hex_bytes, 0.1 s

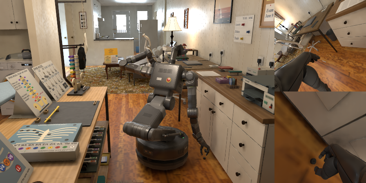R 654 1242 2027, -11 97 -21, 99 13 6, 17, tips 15 24 124, 16 69 125, 6 43 74, -10 40 65, -21 39 59. L 183 475 2601, -4 100 2, -57 -1 -82, 96, tips 15 12 123, 21 -106 124, 4 -106 125, -13 -107 122, -28 -104 102. Base. Camera 1297, 0 27 96, 100 2 0

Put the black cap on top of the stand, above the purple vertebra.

80B82184F80780680EC4C800800800800800800800800800800800800800800800800800800800800800000800800800800800800800800800800800800800800800800800800
